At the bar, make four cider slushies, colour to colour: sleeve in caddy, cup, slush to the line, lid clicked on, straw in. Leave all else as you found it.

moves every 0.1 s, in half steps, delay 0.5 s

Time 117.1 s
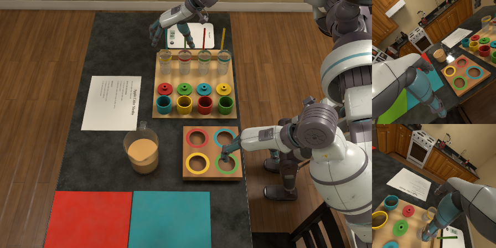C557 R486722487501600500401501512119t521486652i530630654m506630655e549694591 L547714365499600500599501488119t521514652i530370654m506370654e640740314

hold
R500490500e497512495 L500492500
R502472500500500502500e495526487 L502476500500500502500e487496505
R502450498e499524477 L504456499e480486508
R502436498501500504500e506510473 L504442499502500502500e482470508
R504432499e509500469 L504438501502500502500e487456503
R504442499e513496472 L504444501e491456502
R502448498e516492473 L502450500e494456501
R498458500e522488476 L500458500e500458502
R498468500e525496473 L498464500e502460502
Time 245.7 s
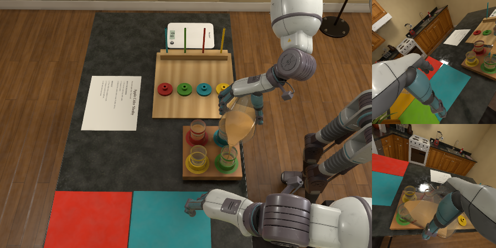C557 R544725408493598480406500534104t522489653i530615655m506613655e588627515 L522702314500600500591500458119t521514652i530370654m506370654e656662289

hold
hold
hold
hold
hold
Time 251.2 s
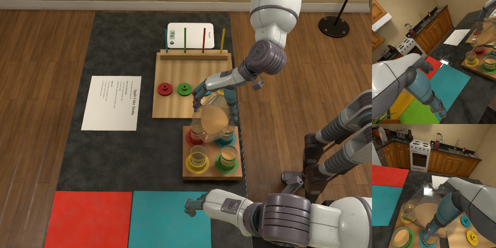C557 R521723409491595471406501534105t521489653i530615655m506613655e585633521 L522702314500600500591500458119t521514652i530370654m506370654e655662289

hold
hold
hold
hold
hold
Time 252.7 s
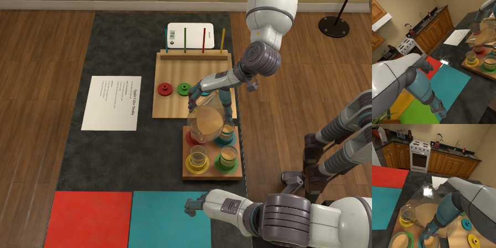C557 R518723409490595472406500534104t521490653i530615655m506613655e584635520 L522702314500600500591500458119t521514652i530370654m506370654e656662289

R499496504507500497500
R500498502507500497500
R500500498507500497500
R501500496507500497500
R499500496509500498500
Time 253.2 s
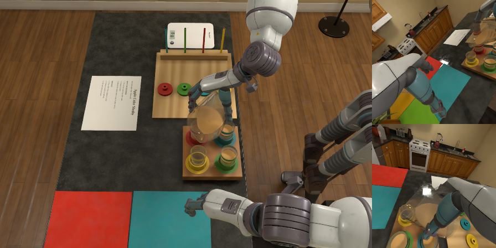C557 R519723409491596474406500534104t521490653i530615655m506613655e584634519 L522702314500600500591500458119t521514652i530370654m506370654e656662289

R499500496509500498500e503492478
R499502496507500497500
R499500496507500497500
R499500496507500497500
R499500496507500497500
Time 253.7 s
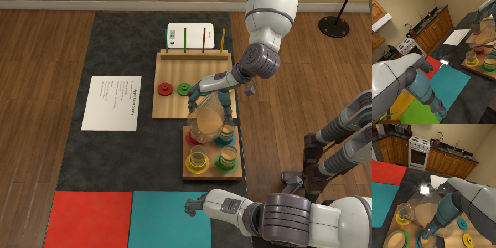C557 R518724410493598479406501534104t521490653i530615655m506613655e584634516 L522702314500600500591500458119t521514652i530370654m506370654e655662289

R498498498504500499500e493516496
R500498498504500499500e489524504
Re489524504
R500498500502500498500
R500498500502500498500
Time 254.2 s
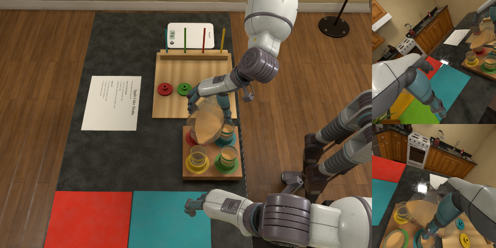C557 R518725409495599485406501534104t521490653i530615655m506613655e584634511 L522702314500600500591500458119t521514652i530370654m506370654e656662289

R500500498
R500500498502500500500
R500498498502500500500e496510499
Re493518503
R500500500502500498500e491524504
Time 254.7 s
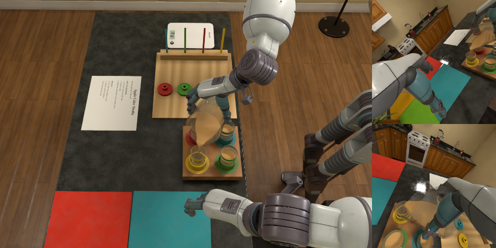C557 R518725408497599488406501534104t521490653i530615655m506613655e583638511 L522702315500600500591500458119t521514652i530370654m506370654e655662289

R498496500e493520505
hold
hold
R500496498502500500500
R500498498502500498500
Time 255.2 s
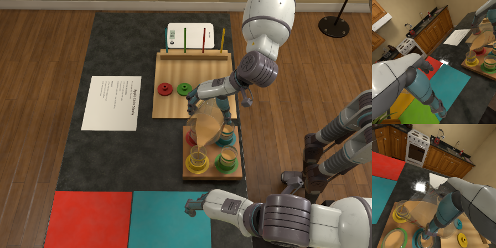C557 R518726408497599490406501534104t521490653i530615655m506613655e582640510 L522702314500600500591500458119t521514652i530370654m506370654e656662289

hold
hold
R500500500e496510501
R500498500502500500500e493518503
Re491524502
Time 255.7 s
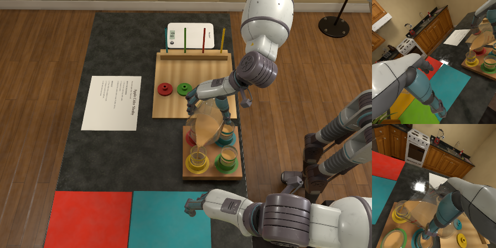C557 R518725408497600492406500534104t521490653i530615655m506613655e581642511 L522702314500600500591500458119t521514652i530370654m506370654e656662289

R500498500502500498500
R500498498e496514499
Re498508498
R500500500502500500500
R500500500
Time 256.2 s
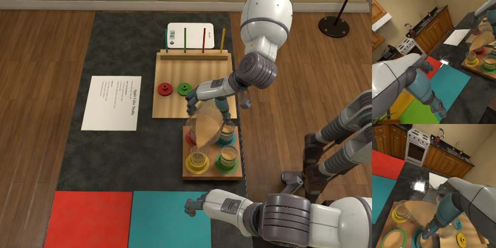C557 R518726408498600492406501534104t521490653i530615655m506613655e580645510 L522702314500600500591500458119t521514652i530370654m506370654e655662289

Re496510499
R500498498e493518503
R500498498502500498500e493522503
Re494520501
hold
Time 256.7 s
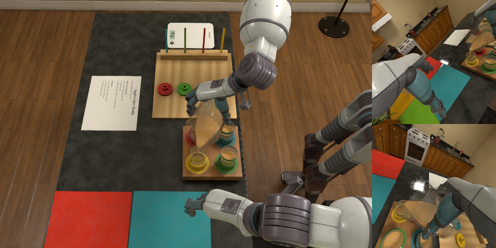C557 R517726408498600494406500534104t522490653i530615655m506613655e579647510 L522702314500600500591500458119t521514652i530370654m506370654e656662289

R500500498
R500496498502500500500e498510498
Re496518499
R500500500502500498500e494524501
Re494522501
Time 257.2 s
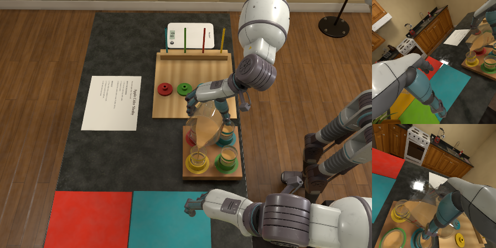C557 R517726407499600495406501534104t522490653i530615655m506613655e578651510 L522702314500600500591500458119t521514652i530370654m506370654e655662289

hold
hold
hold
hold
hold
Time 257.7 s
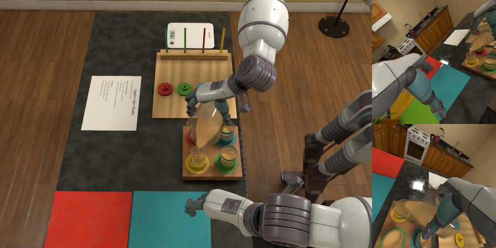C557 R518726407499600496406501534104t522490653i530615655m506613655e577655510 L522702314500600500591500458119t521514652i530370654m506370654e656662289

hold
hold
hold
R500496498e498510500
R500496498502500500500e496520499
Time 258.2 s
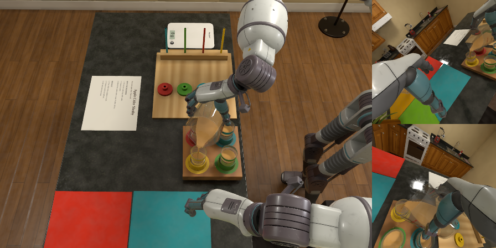C557 R517726407499600496406501534104t522490653i530615655m506613655e577657510 L522702314500600500591500458119t521514652i530370654m506370654e655662289

R500500498502500498500e497524497
Re497522497
hold
hold
hold
